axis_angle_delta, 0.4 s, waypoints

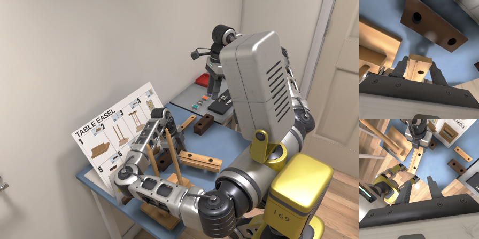R 337 -132 1141, 1 25 -97, 83 -55 -14, 42. L 397 -10 868, -32 -13 -94, 38 -93 0, 55. Base. Camera -173 549 1722, 55 -54 -64, -73 -68 -5

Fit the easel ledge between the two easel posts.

left position: 3.8 7.0 12.1; rotation: 0.08 0.13 0.99 21.9; gripper: 4.5
